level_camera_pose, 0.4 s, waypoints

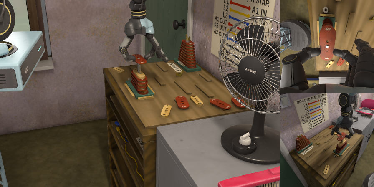R -7 485 1374, 2 100 2, 95 -3 30, 36, tips 0 -32 158, 30 94 176, 0 27 160, -30 102 174. Camera 642, -1 42 91, 100 1 0
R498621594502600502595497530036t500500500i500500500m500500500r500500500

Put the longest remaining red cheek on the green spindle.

R498624594502600502595497530021t500505498m500491497r500507496
